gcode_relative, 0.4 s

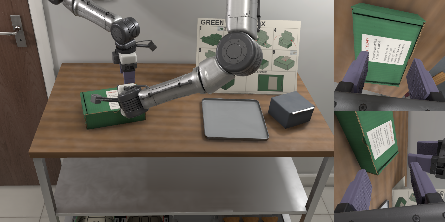R -90 58 174, 76 41 -50, 44 24 86, 59. L 53 92 171, 0 0 -100, -88 -47 0, 60. Base. Camera -1063 -277 903, 78 15 -61, 21 -98 2

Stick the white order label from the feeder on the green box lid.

T2 G91 G1 X7.6 Y-7.7 Z16.5
